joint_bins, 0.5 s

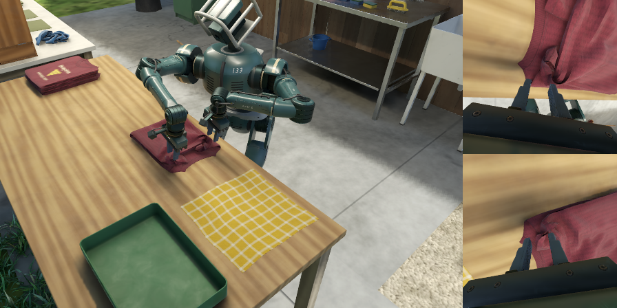R joints 109 4 -113 62 -66 95 -98, 517 -53 82, -11 -23 -97, -47 -84 26, 32. L joints 98 33 -88 116 107 -81 54, 349 42 81, -12 -22 -97, -47 -85 25, 33. Torso joints 254. Base. Camera 1420 547 926, -73 -29 -62, -37 93 0

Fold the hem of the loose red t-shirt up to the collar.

136 149 135 156 127 112 136 80 141 111 127 125 127 114 143 77 128 128 128 128
